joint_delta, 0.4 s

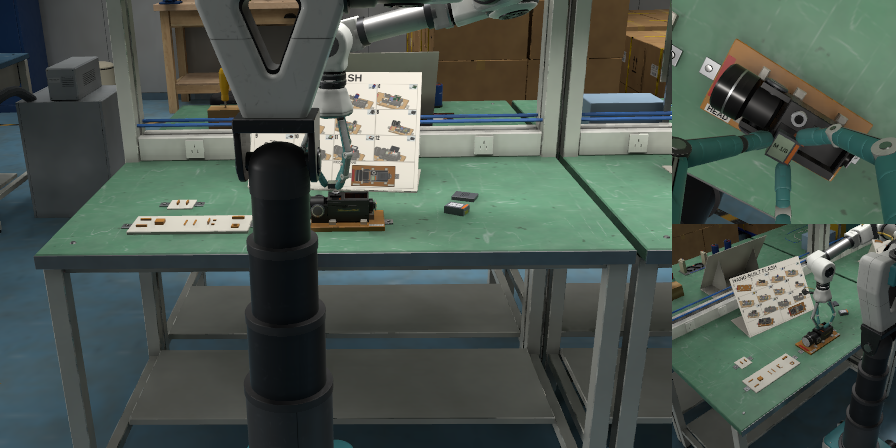R joints 82 36 -105 116 -105 76 -11, 354 -63 898, 0 0 -100, 8 -100 0, 26, tips 0 -18 198, 18 9 199, -17 9 199. Torso joints 456. Base. Camera -1212 -199 1398, 93 8 -35, 8 -100 -2

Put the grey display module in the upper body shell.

R494503496503485495509485t500502499i492498498m507498498 B500500500
